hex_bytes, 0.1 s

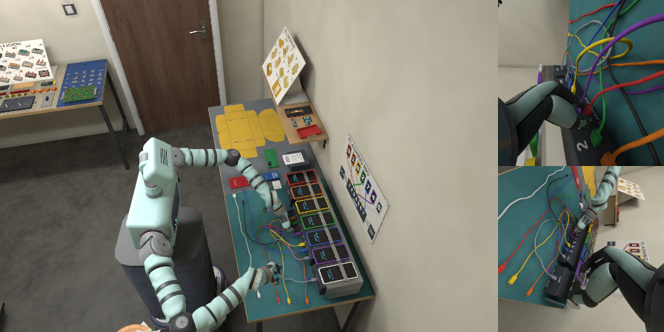R 78 1411 648, 56 82 -11, 19 0 98, 11, tips 15 23 91, 14 56 92, 6 37 63. L 170 1586 985, 58 81 11, -19 0 98, 3, tips 12 -29 104, 13 -51 106, 5 -38 53. Base. Camera 1635, -3 75 67, 100 3 0

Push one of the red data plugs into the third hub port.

800800800800800800DEB800800800800800800800800800800800800800800800FFF7FE80D8067FA7F3807800800800800800800
